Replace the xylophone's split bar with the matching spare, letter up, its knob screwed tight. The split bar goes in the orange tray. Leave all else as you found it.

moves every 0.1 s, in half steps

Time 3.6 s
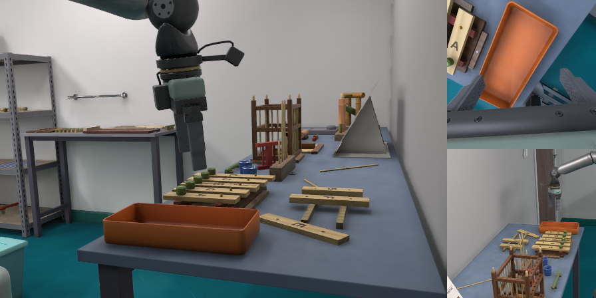C508 R487528414507599511525509404110e397448426

R500500500500500500460
R500502512500498500460
R499504530498494500460
R499508554496492500466
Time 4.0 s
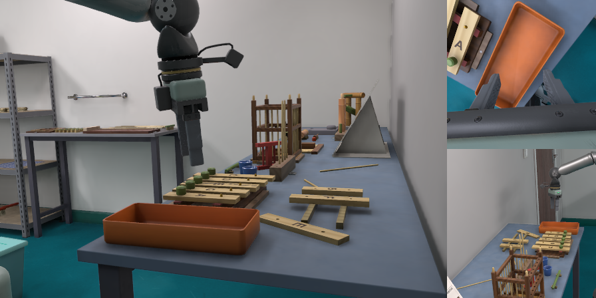C508 R486529418507599511528508404048e396448427

R498510576496488502500
R498510590496484502500
R498512596494484502500
R496512598494486502500
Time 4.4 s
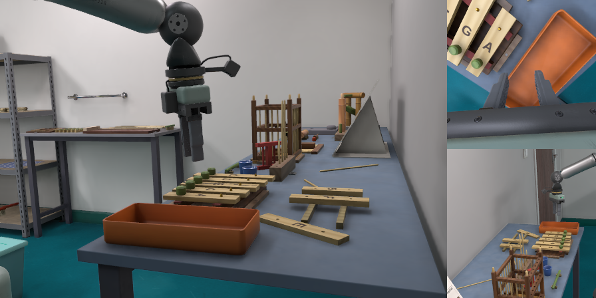C508 R486531439504600507538505408038e396449431

R498512598496484502500
R498512598496484502500
R498512598496484502500
R498514598496484502500
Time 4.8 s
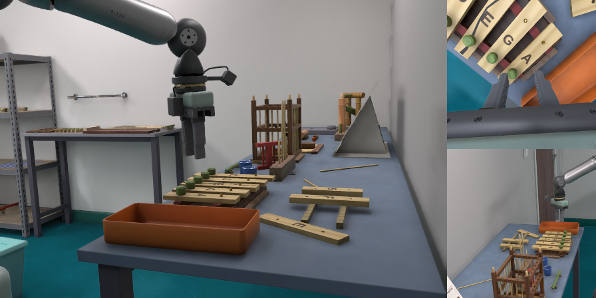C508 R485534461502600504549502413038e399450437

R498512598496484502500
R498512596496484502500
R498512588496486502500
R498510572498488502500
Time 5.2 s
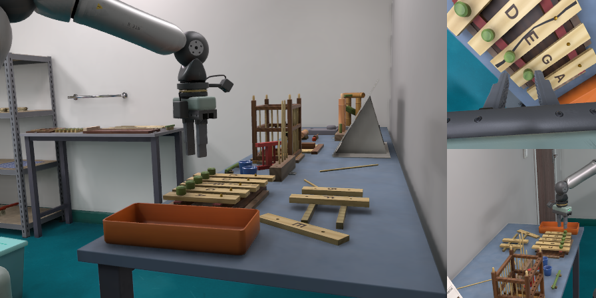C508 R485537481500600501559500419038e403454446

R499506550498492500500
R499504526
R500502510500498500500
hold
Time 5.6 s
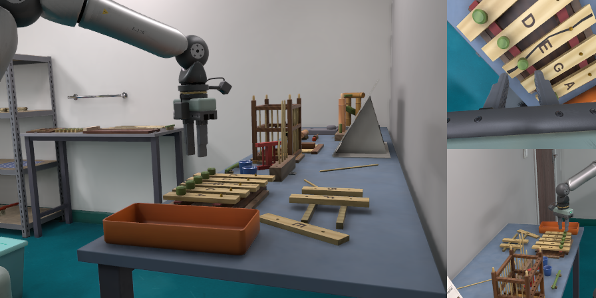C508 R484537486500600500561500421038e405455450

hold
R500502500
R500514498
R502528498e510502496
R502540496
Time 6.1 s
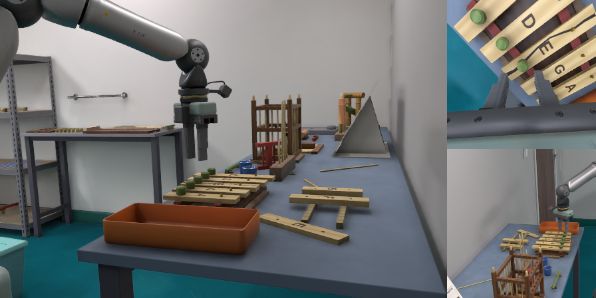C508 R484541486500600500562500421038e406456450

R502546496
R500540500
R500534500
R500528500
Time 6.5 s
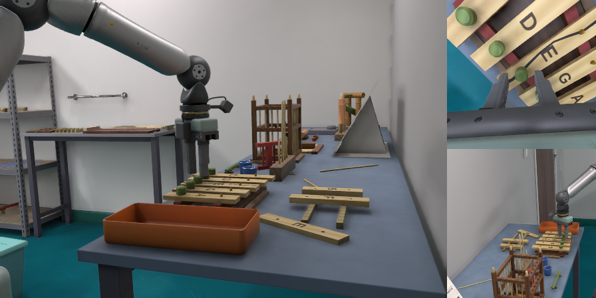C508 R485550486500600500561500421038e408457451

R500524500
R500512500
hold
R500500500
hold
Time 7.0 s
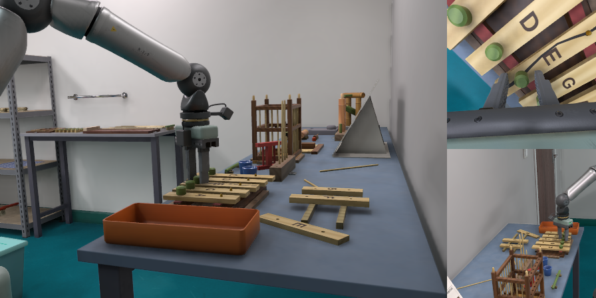C508 R485553486500600500561500421038e409458452

R500500500500500500463
hold
hold
hold
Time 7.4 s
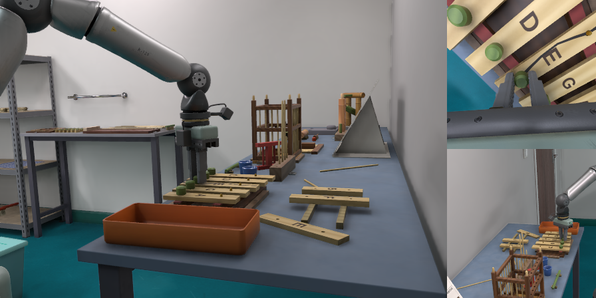C508 R485553486500600500561500421020e409458452

R500500500500498500500
R500502500500486500500
R498504500500466500500
R498504500500434500500
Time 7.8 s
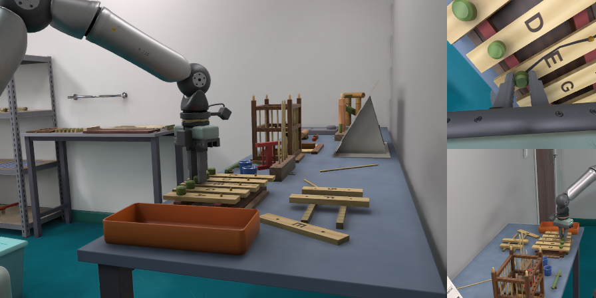C508 R485553486500600500571500430020e409458451

R498504500500408500500
R498504500500396500500
R500504498500394500500
R500504498500394500500e513500476
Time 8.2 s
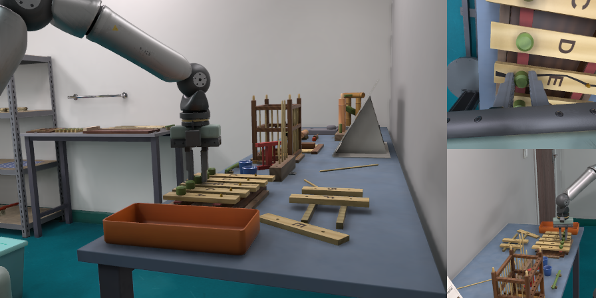C508 R485553486500600500600500497020e411457448

R500502498500394500500
R500502500500394500500
R500502500500394500500
R500502500500394500500
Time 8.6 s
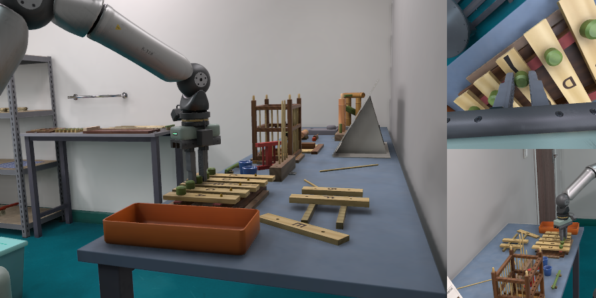C508 R485553486500600500571500571020e413458443

R500500500500394500500
R500500500500396500500
R500500500500396500500e513504476
R500500500500396500500
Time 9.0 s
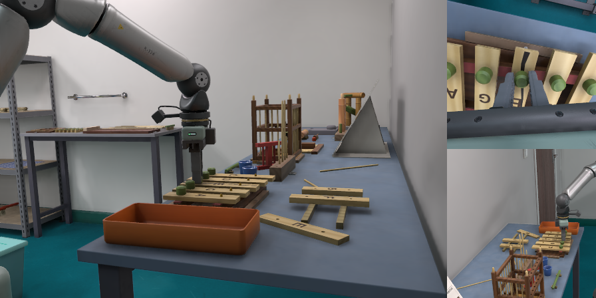C508 R485553486500600500498500600020e416458439

R500500500500394500500
R500500500500394500500
R500500500500396500500
R500500500500396500500
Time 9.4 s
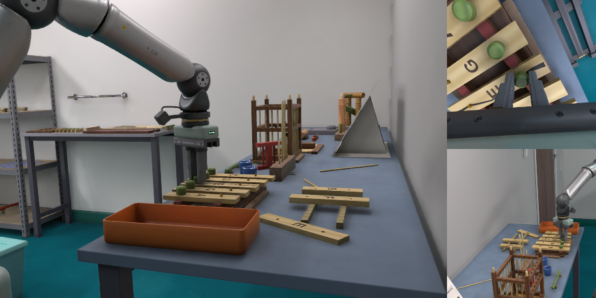C508 R485553485500600500426500567020e418459435

R500500500500394500500e515506476
R500500500500394500500
R500500500500396500500
R500500502500396500500
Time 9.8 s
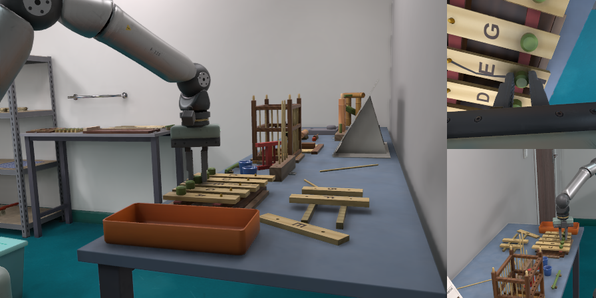C508 R485553485500600500400500492020e421460431

R500500502500396500500e517510474
R500500500500394500500
R500500500502394500500
R500500500502396500500
